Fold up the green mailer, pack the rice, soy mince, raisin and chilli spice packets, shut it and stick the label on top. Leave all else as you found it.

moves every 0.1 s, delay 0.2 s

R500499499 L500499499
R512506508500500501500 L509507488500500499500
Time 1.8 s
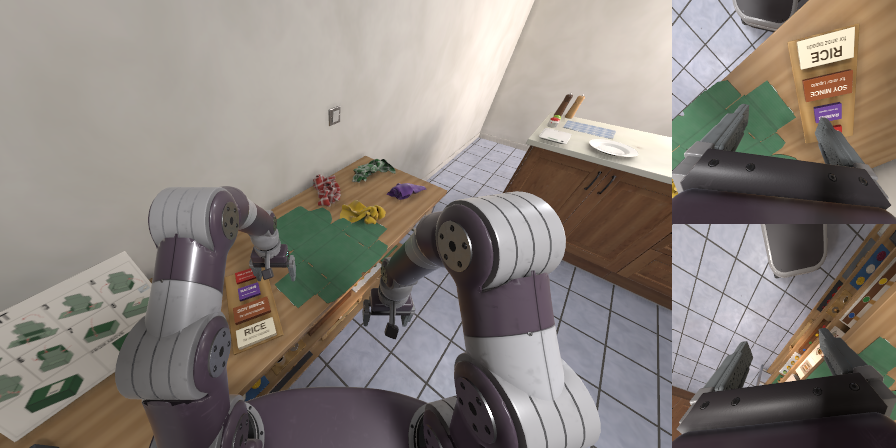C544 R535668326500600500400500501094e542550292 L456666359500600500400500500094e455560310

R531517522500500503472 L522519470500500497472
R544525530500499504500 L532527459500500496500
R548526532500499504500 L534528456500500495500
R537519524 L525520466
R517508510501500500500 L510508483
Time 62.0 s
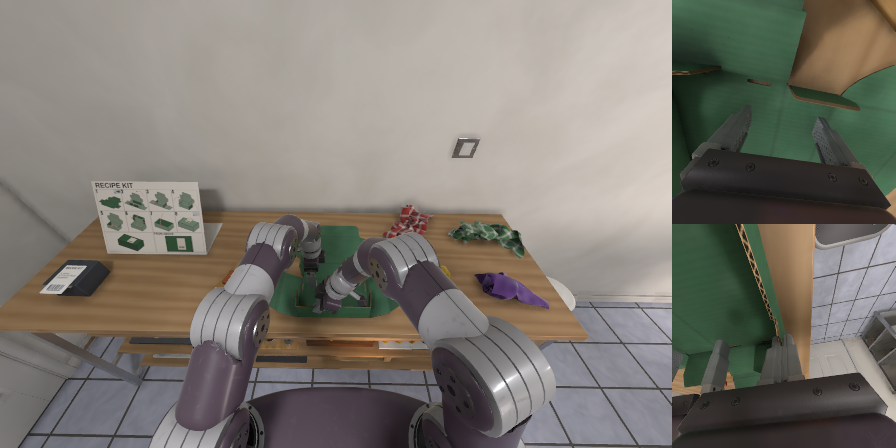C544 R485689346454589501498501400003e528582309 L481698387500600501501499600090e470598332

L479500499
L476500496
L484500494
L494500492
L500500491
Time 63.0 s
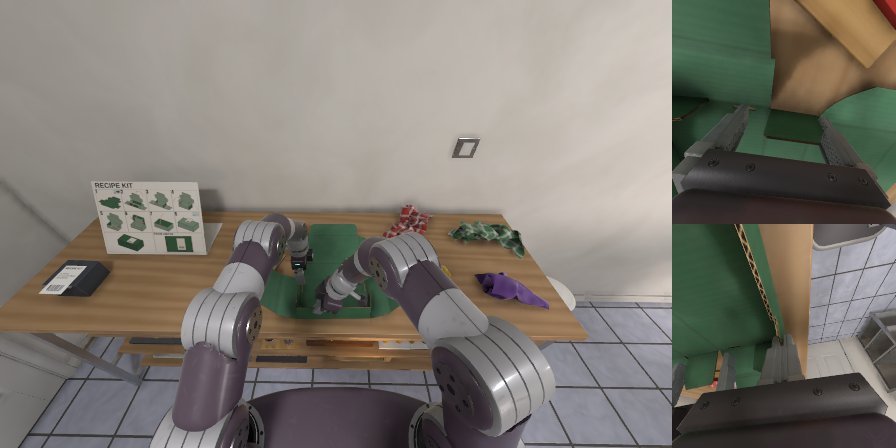C544 R485689345453588499500499400003e528582309 L470698388500600505501495600094e463596332

L500489484
L501488480496500501500
L501488474495500501500
L500490470495500500500
L499492467
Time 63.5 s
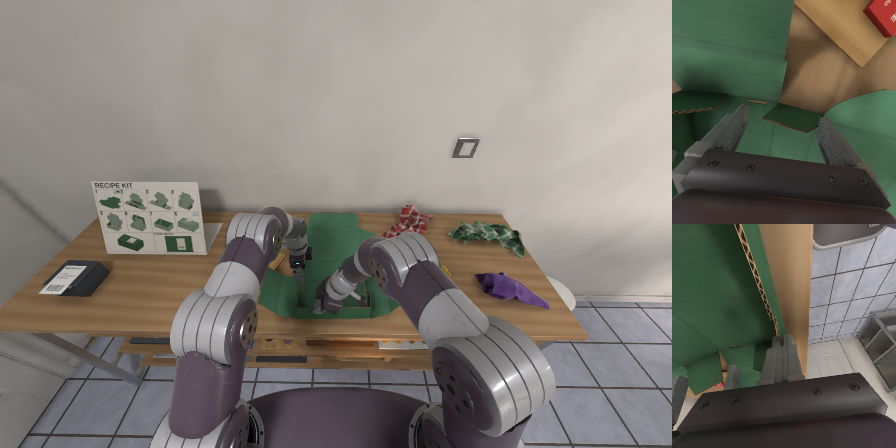C544 R485689345453588499500499400002e528582308 L470691384500600506501494600094e464588329

L499496466494500500500
L499500468
L499504471495500500488
L500506475
L500506481496499500500
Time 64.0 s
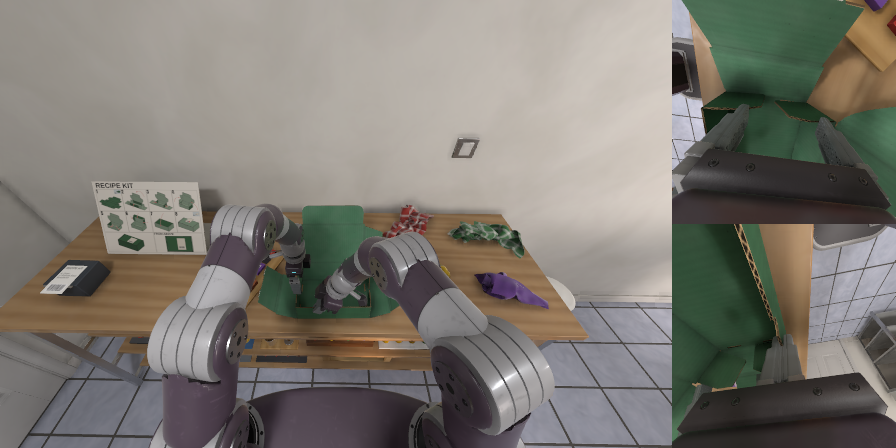C544 R485689346453588499500500400002e528582309 L470685370500600504502496600094e463577322

L500505489
L500504493
hold
hold
hold
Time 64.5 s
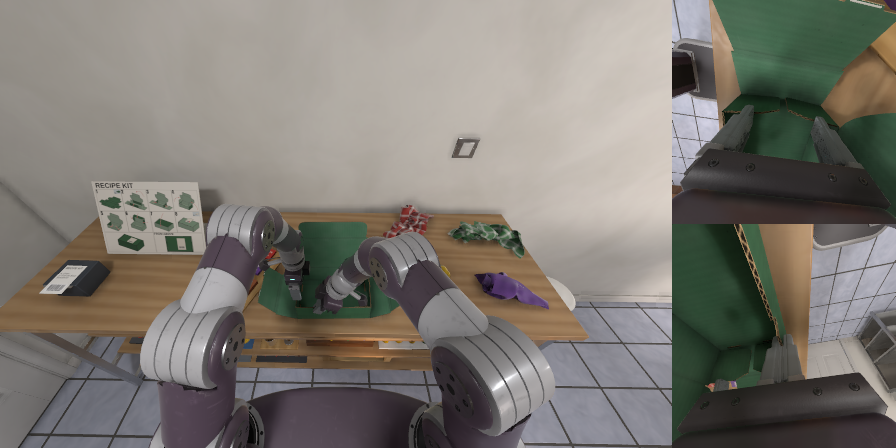C544 R485689345453588500500500400002e528582309 L470686364500600502501498600081e463575320

hold
hold
R501501501500502500531 L500504495
R510486501
R521468500500504500500 L501504495
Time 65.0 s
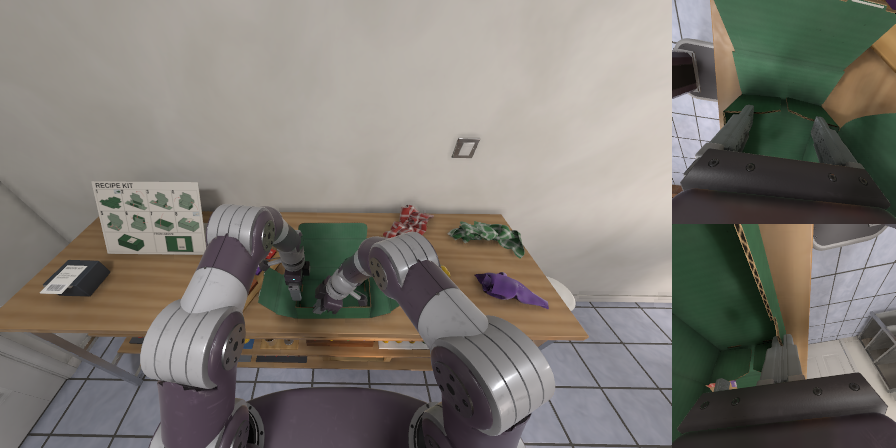C544 R485689346453588500500500400007e528582309 L470686364500600501501499600082e463575320

R536463504498512497500
R549467509495520493500
R557473514494526491500 L500504497
R561477516493530491504
R562481516492532492500
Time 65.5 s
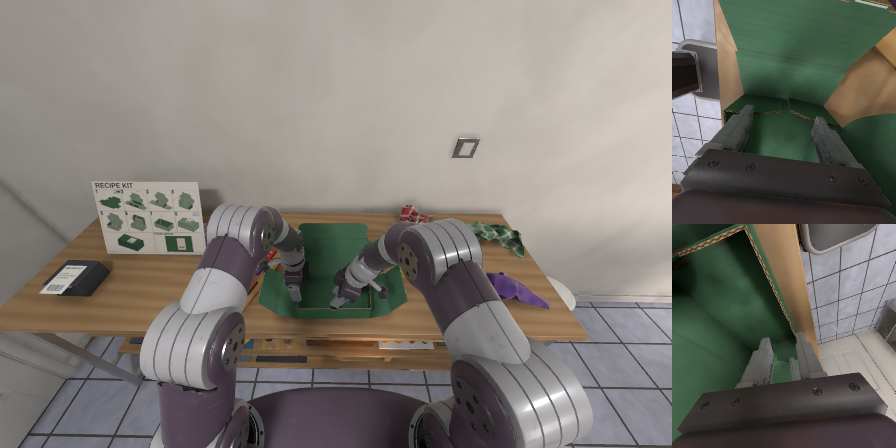C544 R504674349459591505478496403033e537570304 L470686363500600500501500600082e464575319

R563486515491532494500
R561495515490532499500
R559503514490532504504
R558507514490532508500
R557509513491532509500
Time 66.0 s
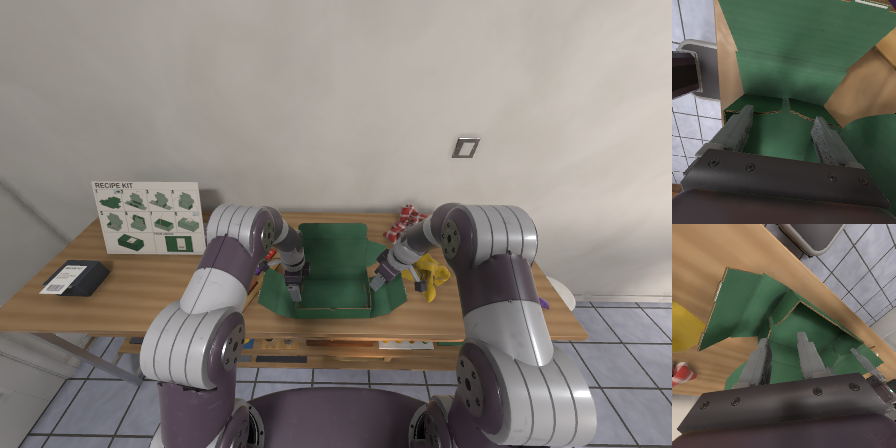C544 R534667357470595510431486429037e550562304 L470686363500600500501500600082e463575319

R556511514491532509500
R553513514492530509500
R536525509494520510500
R515535503497510509506
R490528500499503507500
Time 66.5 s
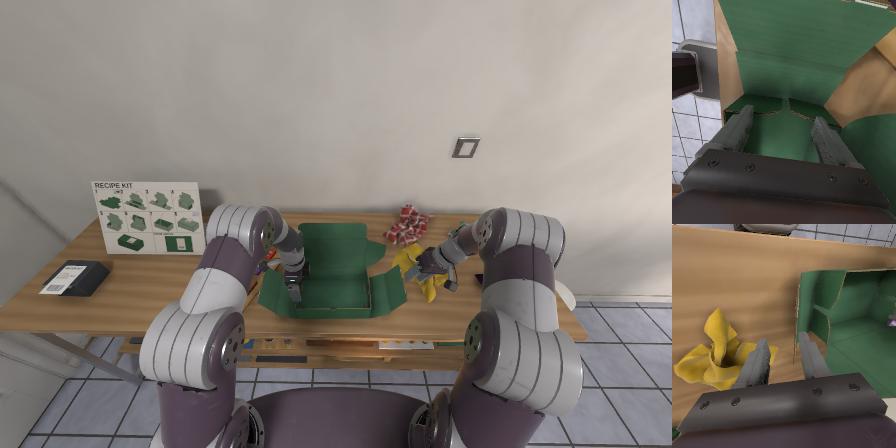C544 R566674365459590514409461485041e570572312 L470686363500600500501500600082e463575319

R470513499500500506507
R461501499501500504500
R459495498501500503500
R459494498500499503500
R460495499500499504505
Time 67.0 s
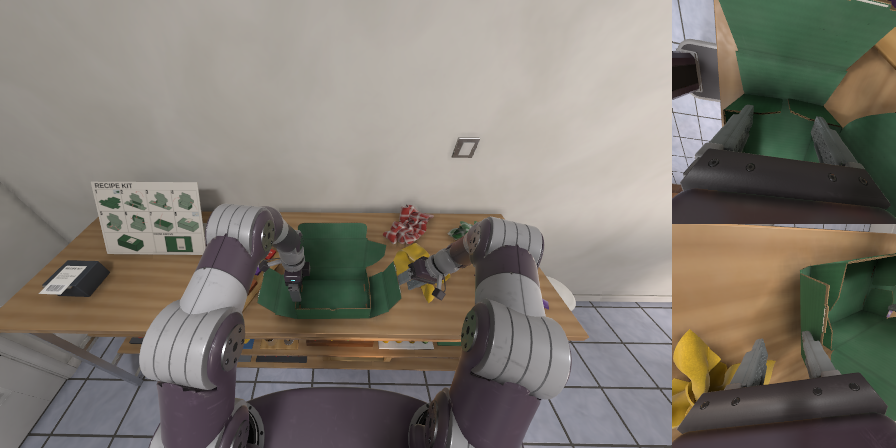C544 R558683366449585514414450490050e571581317 L470686363500600500501500600082e463575319

R461498499500499505500
R463501499500499504503
R466505498
R470507498500500498497
R476511498500501491500
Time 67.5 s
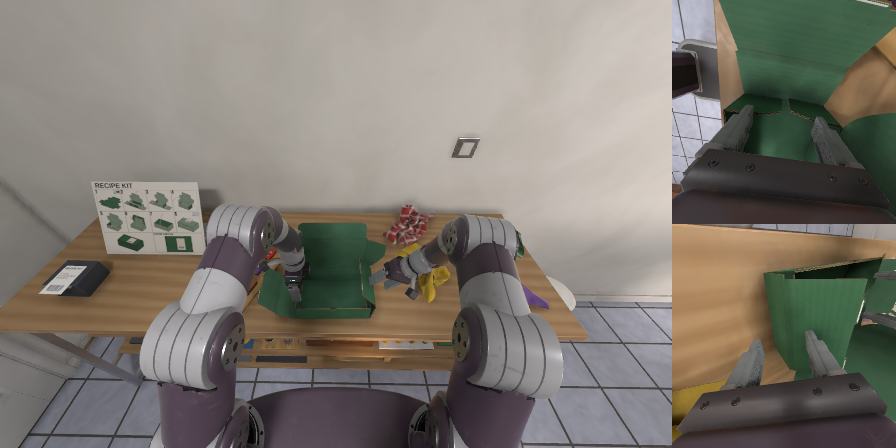C544 R535682366443581513418444489058e561580318 L470686363500600500501500600082e463575319

R482515498501503483493
R491520497501504475500
R500521498500504470491
R504519500500504473500
R504517501500503479500
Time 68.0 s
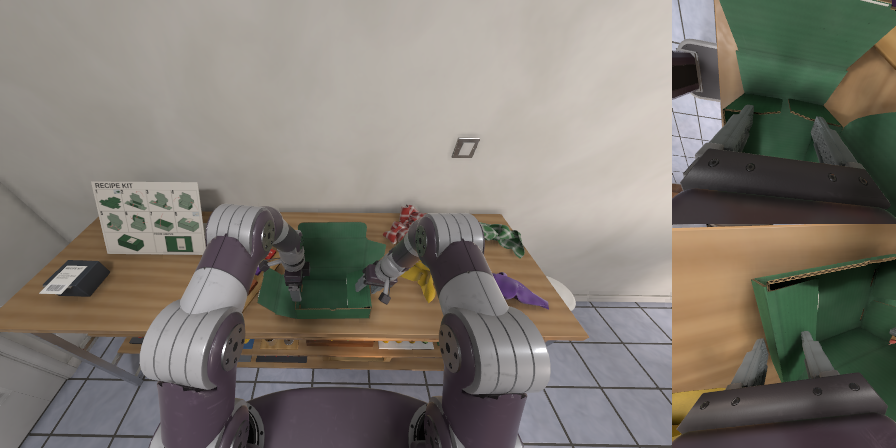C544 R526690365469594515405469493040e548578319 L470686363500600500501500600082e463575319

R503515500499502484490
R505508500500501490500
R507501500500501496470
R507498500
R508499500
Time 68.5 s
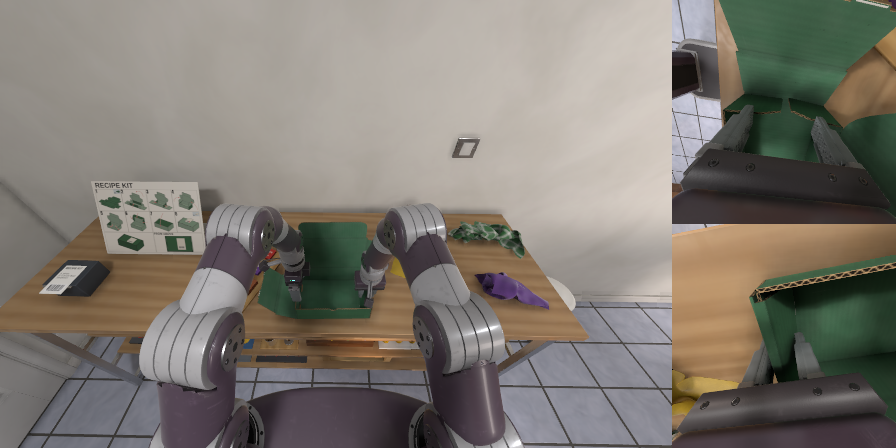C544 R528697365499599514400499498026e536579325 L470686363500600500501500600082e464575319

hold
hold
R502499500
hold
L500500498
